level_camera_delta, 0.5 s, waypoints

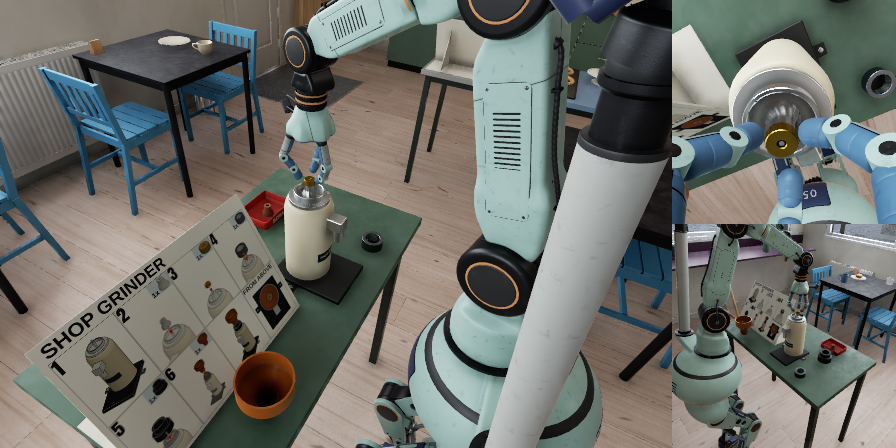R -27 456 707, 1 100 0, 99 -1 11, 31, tips 0 -24 146, 22 7 145, -18 16 146. Base. Camera 742, 4 64 77, 100 -6 0

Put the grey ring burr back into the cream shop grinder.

R590480550499487500557t500472500i524518501m473511500 B500500500
